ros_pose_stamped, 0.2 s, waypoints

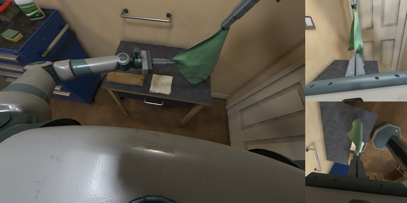R 601 -200 1204, -1 40 -91, -99 -10 -3, 2. L 578 -25 993, 26 -96 -14, -96 -26 -1, 2. Base. Camera 115 9 1471, 41 6 -91, 15 -99 0
right_pose: {position: {x: 0.6007, y: -0.2004, z: 1.2041}, orientation: {x: -0.728, y: 0.654, z: 0.143, w: 0.149}}
right_gripper: {position: 0.0018}
left_pose: {position: {x: 0.5784, y: -0.0250, z: 0.9926}, orientation: {x: 0.598, y: -0.460, z: 0.523, w: 0.396}}
left_gripper: {position: 0.0020}
base: {forward: 0.0000, left: 0.0000, turn_left: 0.000}

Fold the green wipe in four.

right_pose: {position: {x: 0.5950, y: -0.2298, z: 1.1925}, orientation: {x: -0.693, y: 0.666, z: 0.182, w: 0.207}}
right_gripper: {position: 0.0000}
left_pose: {position: {x: 0.5780, y: -0.0255, z: 1.0111}, orientation: {x: 0.601, y: -0.553, z: 0.427, w: 0.388}}
left_gripper: {position: 0.0000}
base: {forward: 0.0003, left: 0.0000, turn_left: 0.000}
